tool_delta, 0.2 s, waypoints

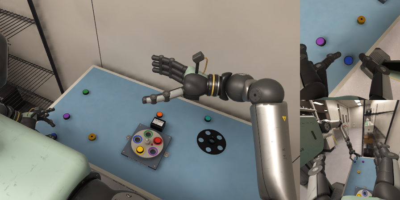R 25 446 468, -98 9 17, 17 2 98, 126, tips 0 -75 145, 23 74 147, 0 74 147, -23 74 147. L -406 872 578, 63 76 17, 25 1 -97, 46, tips 0 33 145, 23 -102 129, 0 -31 147, -23 -101 131. Base. Camera 929, 3 75 66, 100 -4 0

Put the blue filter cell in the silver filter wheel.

R500500500 L483494500496499503501t500500500i500500500m500501500r500498498 B500500500
